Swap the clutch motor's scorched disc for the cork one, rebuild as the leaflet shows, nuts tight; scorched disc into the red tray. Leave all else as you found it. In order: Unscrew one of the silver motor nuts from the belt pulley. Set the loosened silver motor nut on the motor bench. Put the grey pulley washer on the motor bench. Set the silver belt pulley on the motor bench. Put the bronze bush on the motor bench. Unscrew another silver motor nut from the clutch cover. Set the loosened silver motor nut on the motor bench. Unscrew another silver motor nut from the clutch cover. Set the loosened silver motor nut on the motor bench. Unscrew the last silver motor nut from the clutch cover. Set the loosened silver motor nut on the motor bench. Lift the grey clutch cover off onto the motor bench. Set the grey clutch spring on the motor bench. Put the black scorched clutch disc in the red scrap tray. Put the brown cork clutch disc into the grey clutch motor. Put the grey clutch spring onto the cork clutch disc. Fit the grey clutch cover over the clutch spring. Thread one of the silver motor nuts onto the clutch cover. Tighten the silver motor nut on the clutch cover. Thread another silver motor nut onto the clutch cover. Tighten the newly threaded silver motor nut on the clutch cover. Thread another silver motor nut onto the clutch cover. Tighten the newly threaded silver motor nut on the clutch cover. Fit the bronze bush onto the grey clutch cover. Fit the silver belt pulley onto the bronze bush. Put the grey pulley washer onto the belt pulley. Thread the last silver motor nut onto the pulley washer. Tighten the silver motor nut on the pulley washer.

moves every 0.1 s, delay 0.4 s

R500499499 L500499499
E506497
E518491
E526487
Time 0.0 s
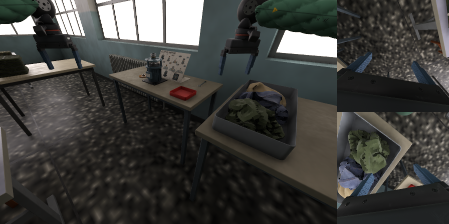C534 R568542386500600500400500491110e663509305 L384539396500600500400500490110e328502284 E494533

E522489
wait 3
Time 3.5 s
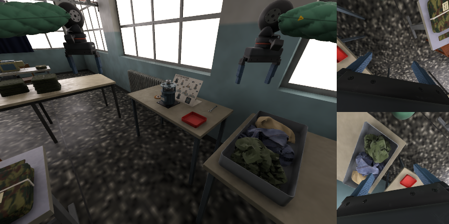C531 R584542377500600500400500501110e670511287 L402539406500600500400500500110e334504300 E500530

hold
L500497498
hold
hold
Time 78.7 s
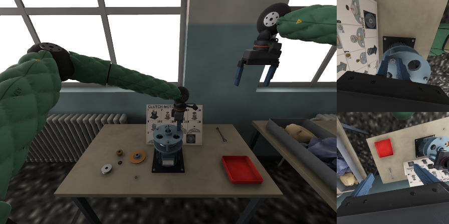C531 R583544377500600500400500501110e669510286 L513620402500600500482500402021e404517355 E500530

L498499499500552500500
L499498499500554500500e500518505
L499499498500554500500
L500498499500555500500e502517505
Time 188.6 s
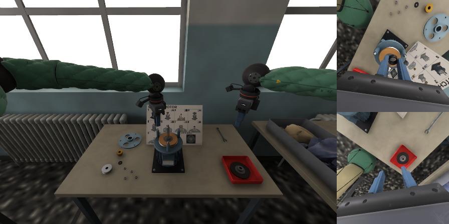C531 R579587370500600500565500576047e676533288 L483600387500600500462500593024e370522343 E500530

hold
hold
hold
L500499499
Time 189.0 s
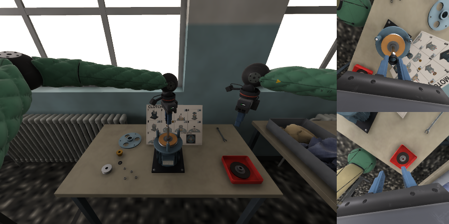C531 R579587370500600500565500576047e675533288 L498601392499600500467500594024e381523349 E500530

L499500499
L498501499
L498503499
L499506499
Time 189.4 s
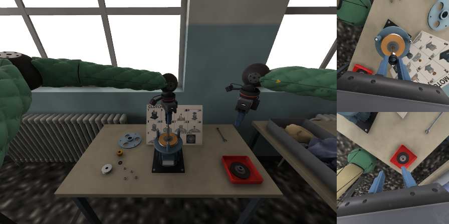C531 R579587370500600500565500576047e676533288 L498601393500600500467500594024e381523349 E500530

L499511499
L499515499
L499521499e505514506
L499529499e506517507
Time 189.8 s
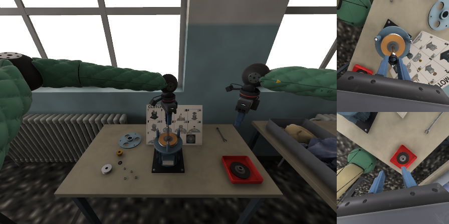C531 R579587370500600500565500576047e676533288 L497602393500600500467500594024e381524349 E500530

L499531499e507520508
L499530499e505519507
L499525498
L499516498
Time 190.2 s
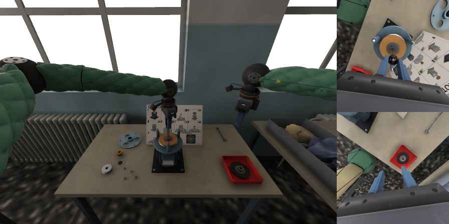C531 R579587370500600500565500576047e676533288 L497610393500600500467500594024e381527350 E500530

L499507499
L499502499
hold
hold
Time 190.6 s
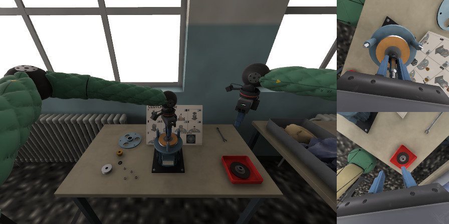C531 R579587370500600500565500576047e676533288 L497623393500600500467500594024e382534352 E500530

hold
hold
L498498498
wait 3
L498499499
L498500499
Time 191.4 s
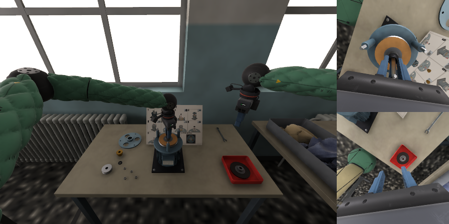C531 R579587370500600500565500576047e676533288 L497626393500600500467500594024e382535352 E500530

hold
hold
hold
L498499498500500500514
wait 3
L500492499
L500481499
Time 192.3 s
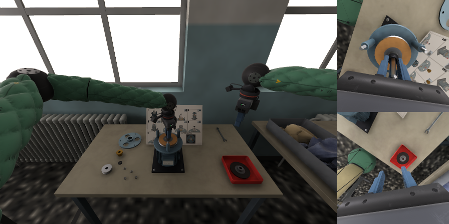C531 R579587370500600500565500576047e676533288 L497626392500600500467500594032e382535352 E500530

L499470499e503489499
L498465499e503486498
L498462499e502485497
L499462498e503487498
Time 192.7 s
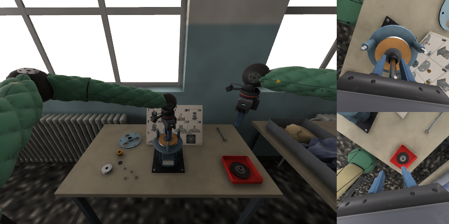C531 R579587370500600500565500576047e676533288 L497625392500600500467500594038e382535352 E500530

L493465503500498500524e498488496
L482473510500494500500
L468485518500491500500
L456498525500490500500
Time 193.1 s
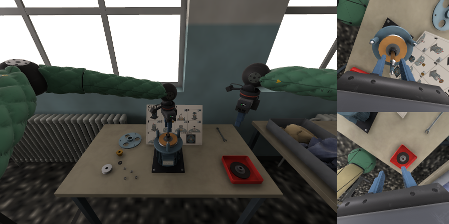C531 R579587370500600500565500576047e676533288 L497611392500600500467500594038e381527350 E500530

L449507528500490500500e477512491
L446511530500490500500e479512491
L447513530500490500500e481514492
L449516529500490500500e484516494
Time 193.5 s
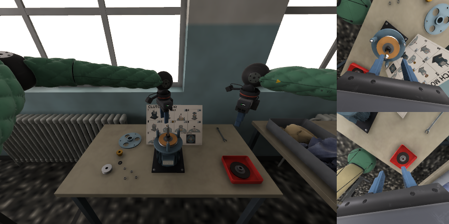C531 R579587370500600500565500576047e675533289 L492600396500600500462500592048e375523346 E500530

L451518528501490500500e487517496
L451521528501490500500e489518497
L451527528500490500500e492520499
L455531525500491500500e496522502
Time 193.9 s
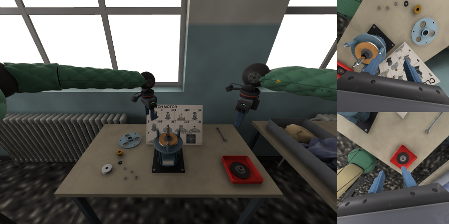C531 R579587370500600500565500576047e676533288 L468605411500600499446501584062e364527340 E500530

L458536524501491501500e498523503
L461542522501490501500e501527506
L468546518501490500500e504529508
L473551514501490500500e507531510
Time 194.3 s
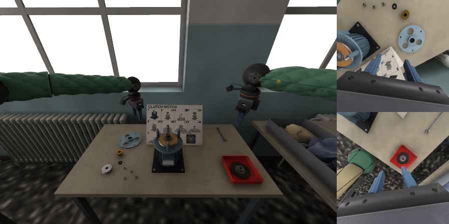C531 R579587370500600500565500576047e676533288 L446615424501600499434501575062e356534337 E500530

L480554510501491500500e509531510
L486558506500491500500e513532512
L493551503500494500500
L497539501
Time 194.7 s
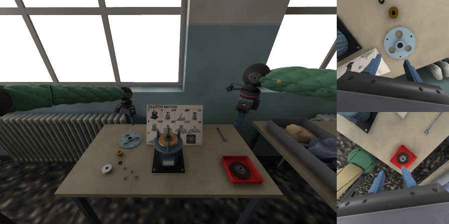C531 R580587370500600500565500576047e677533288 L430634434500600500423501564062e354544337 E500530

L499523499
L500509498501500500500
L500500499
hold
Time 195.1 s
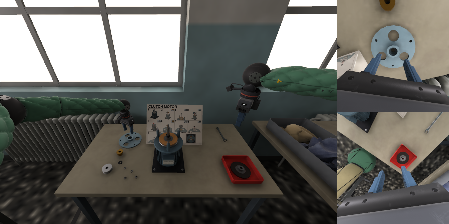C531 R580587370500600500565500576047e677533288 L423658438500600499416501554062e357555340 E500530

hold
hold
hold
L500499499
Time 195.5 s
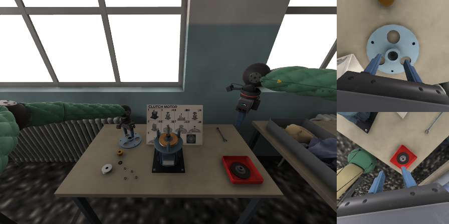C531 R580587370500600500565500576047e677533288 L423664438500600500416500554062e357559340 E500530

hold
hold
hold
L499508498
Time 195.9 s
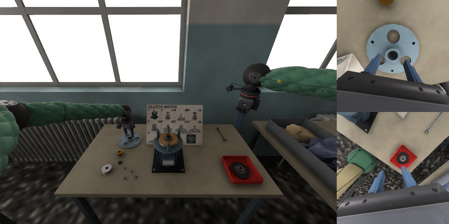C531 R580587370500600500565500576047e677533288 L423664438500600500416500554062e357559340 E500530

L500518498e512512508
L500521499
L499518500
L499513498
L499503499501500500460
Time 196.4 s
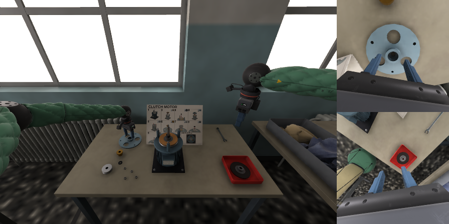C531 R580587370500600500565500576047e676533288 L423667438500600500416500554062e358560341 E500530

L499499499500500500460
L499499498500500500460
L500499499500500500490
L500499499500500500490
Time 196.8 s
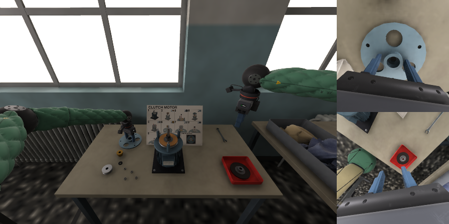C531 R580588370500600500565500576047e677534288 L424675438500600500416500554062e360565342 E500530

L500499499500500500490
hold
L499499499
hold
hold
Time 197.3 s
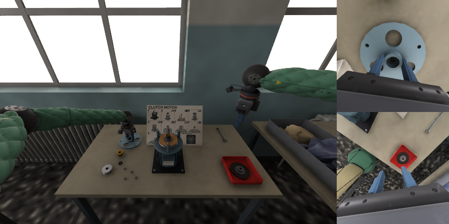C531 R580588370500600500565500576047e677534288 L424676438500600500416500554047e360565342 E500530

hold
L499485499
L499469499
L500450499501503500500e498480500
L501437498500506500500e498476499
L504432497500508500500e499476499
L508434495500509499500e500476499
L512436492500509500500e502474499
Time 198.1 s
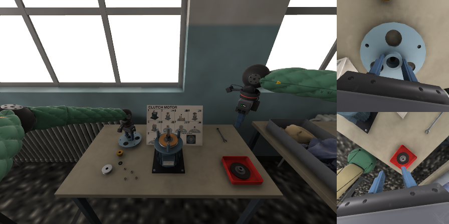C531 R580588370500600500565500576047e677533287 L424670437500600500416500554047e358562340 E500530

L518437489500509500500e505475501
L525440484500510500500e507477502
L531444480500510500500e510478504
L538451476500510500500e513480506
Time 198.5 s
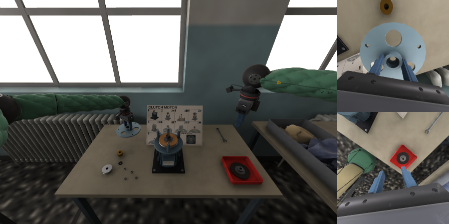C531 R580588369500600500565500576047e677534288 L425644436500600500423500563047e354550337 E500530

L544459473499509499500e516485509
L548467471499509500500e519487511
L551474469500510500500e522488513
L553480467500510500500e525490515
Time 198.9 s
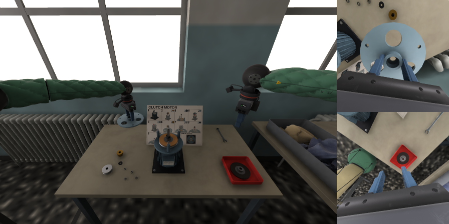C531 R580588370500600500565500576047e677533288 L436619430500600500432499574047e354537335 E500530

L554485466500510499500e526493516
L553488467500509499500e529495517
L553489466500509500500e532495518
L552491466500509500500e535496519
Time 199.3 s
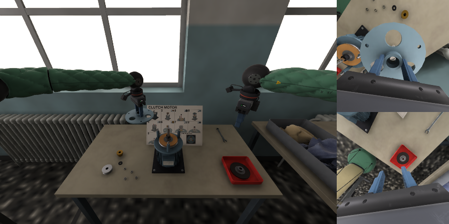C531 R580588370500600500565500576047e676534288 L456605418500600500444500583047e359529338 E500530

L550493468500509499500e534497518
L538501475499509499500e529503516
L523507484499507500500e520507512
L510505492500503500500
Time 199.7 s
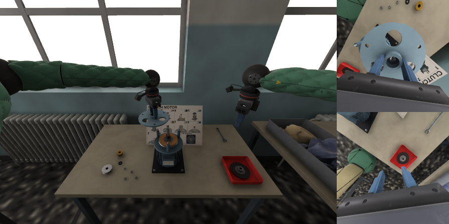C531 R579588370500600500565500576047e676533288 L477600405500600500454500589047e370525343 E500530

hold
hold
hold
hold
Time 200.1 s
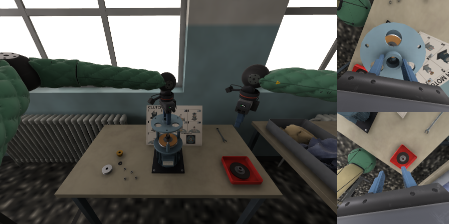C531 R579588370500600500565500576047e675533288 L496601393500600500468500595047e379524349 E500530

hold
L499499499500501500500
L499501499500502499500
L499505499
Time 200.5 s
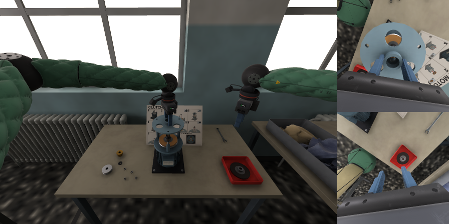C531 R579588370500600500565500576047e676533288 L498602392500600500468500595047e380524349 E500530

L498509499
L499515499
L499520499e508513507
L499523499e508514507
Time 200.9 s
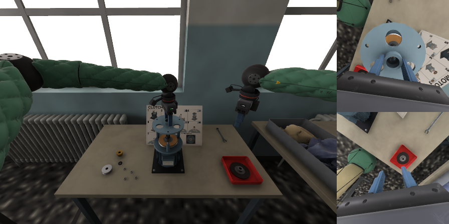C531 R579588370500600500565500576047e676533288 L498602392500600500469500595047e380525349 E500530

L499522499e507516507
L499518498e506515506
L499512498e506512505
L499509499e507510505
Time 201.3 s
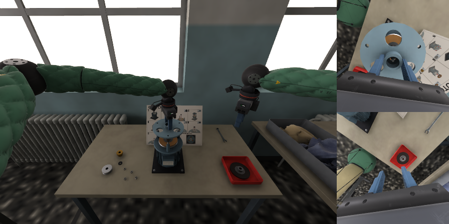C531 R579588370500600500565500576047e676533288 L498610392500600500470500595047e381528350 E500530

L499508499
L499504498
hold
hold
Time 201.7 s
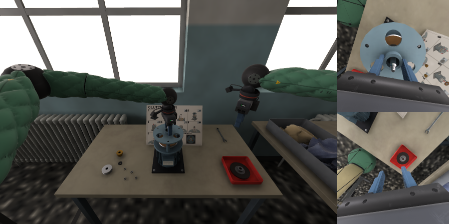C531 R579588370500600500565500576047e676533288 L498619392500600500470500595047e381532351 E500530

L499501499500500500515
hold
hold
hold
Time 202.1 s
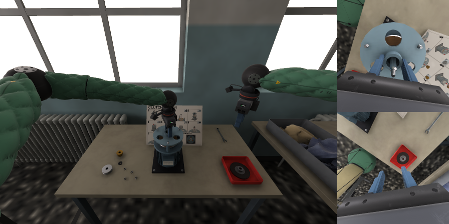C531 R579588370500600500565500576047e676533288 L498622392500600500470500595047e382534352 E500530

L499497499
L499487499
L499474499
L498465498e503486498
L498462498
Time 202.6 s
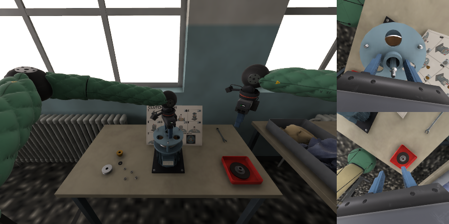C531 R579588370500600500565500576047e676533288 L498622393500600500470500595062e382534352 E500530

L493465496500499500500
L485470493500497500464
L469486487500496500500e477496487
L454500481500496500500e463502480
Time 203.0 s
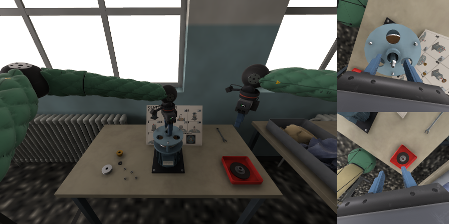C531 R579588370500600500565500576047e676533288 L498613392500600500470500595062e381529350 E500530

L445511477500496500500e456510476
L444517476500496500500e457515475
L445523476499496500500e457517473
L449528478499496500500e462519474
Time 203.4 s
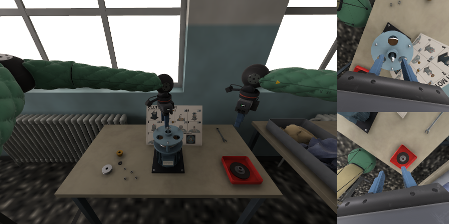C531 R579588370500600500565500576047e675533288 L490602390500600500467500594037e373524345 E500530

L455535481500496501500e468524478
L460542483500496501500e473526481
L466550485500496500500e479527485
L472555488500496500500e486527491
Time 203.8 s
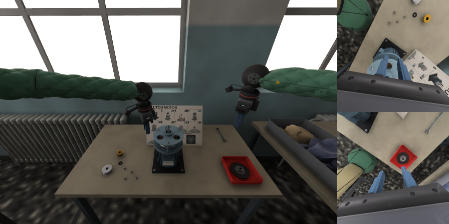C531 R579588370500600500565500576047e676533288 L467609380501600500461500592026e352529332 E500530

L480558491500496500500e494528499
L486559493500496500500e501529505
L491560496500496500500
L496557498500497500500
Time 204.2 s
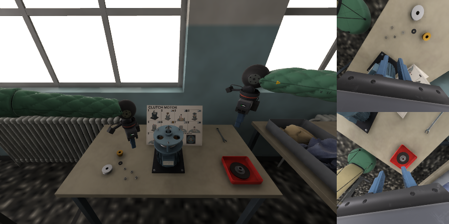C531 R580588370500600500565500576047e676534289 L451625374500600500456500590026e338539322 E500530

L498548498
L499532499e509516510
L500516499
hold
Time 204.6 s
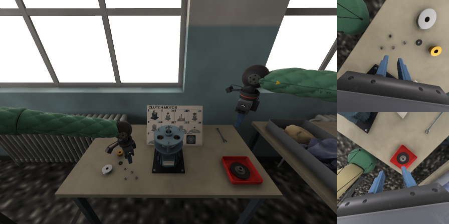C531 R580588370500600500565500576047e677534289 L443655370500600500450500587026e336551322 E500530

hold
L499499499
L499500499
L499506499
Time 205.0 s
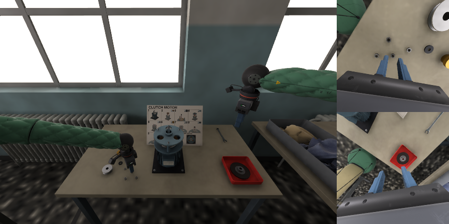C531 R580588370500600500565500576047e677534288 L442670370500600499449501586026e339559325 E500530

L499511499
L500514499
L500513499
L500509499
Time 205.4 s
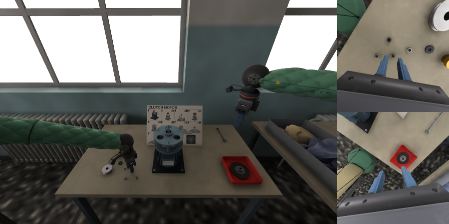C531 R580588370500600500565500576047e676534289 L442671370500600500449500586026e339559325 E500530

L500503499501500500474
hold
L499499499
hold
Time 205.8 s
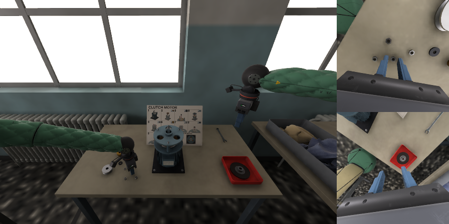C531 R580588370500600500565500576047e676534288 L443676370500600500449500586026e340562326 E500530

hold
hold
hold
hold
